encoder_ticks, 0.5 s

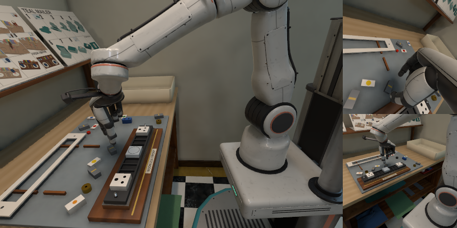R joints -8 7 110 -59 63 69, 608 -33 85, -2 0 -100, 56 -83 -1, 32, tips 21 30 177, 21 104 178, 9 62 105, -14 57 94, -30 55 84. Torso joints 362. Base. Camera 371 519 429, 1 -90 -45, -100 2 -6
1956,2123,3305,1375,2765,2837,32,21,30,177,21,104,178,9,62,105,-14,57,94,-30,55,84,362,0,0,2048

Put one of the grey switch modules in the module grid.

1956,2136,3333,1363,2715,2890,32,21,29,177,21,104,178,8,62,105,-14,57,94,-30,55,85,362,0,0,2048
